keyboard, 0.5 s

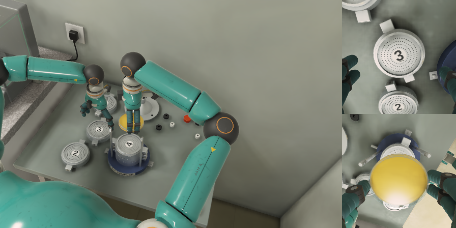R -41 756 642, 0 100 0, 18 0 -98, 79, tips 0 -50 146, 12 46 147, -12 47 147. L -182 912 759, 0 100 0, 85 0 -53, 114, tips 0 67 146, 12 -65 147, -12 -65 147. Base. Camera 999, 9 74 67, 99 -12 0

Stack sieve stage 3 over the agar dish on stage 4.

R> a5 f6 w1 x15 L> f20 w1 x1
